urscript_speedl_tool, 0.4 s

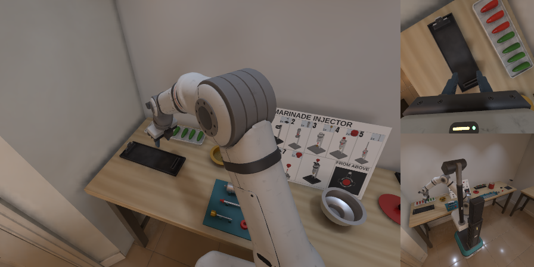R -162 551 546, -18 96 21, 68 -4 73, 44. Base. Head 16 43. Camera 693, 0 68 73, 100 0 0

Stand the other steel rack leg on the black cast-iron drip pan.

speedl(in_tool([-0.218, 0.097, -0.056, -0.11, -0.01, 0.42]), a=5)
rq_move(154)
set_base([0.000, 0.000, 0.000])
set_head([0.00, 0.00])
